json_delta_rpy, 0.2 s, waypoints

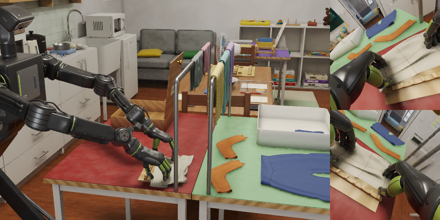R 698 -131 806, 14 16 -98, 97 16 16, 37, tips 15 21 124, 21 73 126, 4 73 125, -13 73 122, -28 75 110. L 694 29 806, 16 -10 -98, -98 -16 -14, 40, tips 15 -19 124, 21 -75 125, 4 -74 126, -13 -75 122, -28 -77 109. Base. Camera 1047 -1532 1527, -21 93 -30, 98 22 -1

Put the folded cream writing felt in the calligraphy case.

{"right": {"position": {"x": 0.2, "y": 0.2, "z": -2.2}, "grip": 0.38, "thumb": {"thumb_x": 0.2, "thumb_y": -0.4, "thumb_z": 0.1}, "index": {"index_x": 0.0, "index_y": 0.1, "index_z": 0.0}, "middle": {"middle_x": 0.0, "middle_y": 0.1, "middle_z": 0.0}, "ring": {"ring_x": 0.2, "ring_y": 0.6, "ring_z": 0.4}, "little": {"little_x": 0.3, "little_y": 0.4, "little_z": -0.4}}, "left": {"position": {"x": 0.9, "y": 0.2, "z": -0.5}, "rotation": {"roll": -0.1, "pitch": -0.1, "yaw": 0.1}, "thumb": {"thumb_x": -0.1, "thumb_y": -0.8, "thumb_z": -0.3}, "index": {"index_x": 0.0, "index_y": -0.1, "index_z": 0.0}, "middle": {"middle_x": 0.0, "middle_y": -0.1, "middle_z": 0.0}, "ring": {"ring_x": -0.1, "ring_y": -0.1, "ring_z": -0.1}, "little": {"little_x": 0.1, "little_y": -0.1, "little_z": 0.0}}}
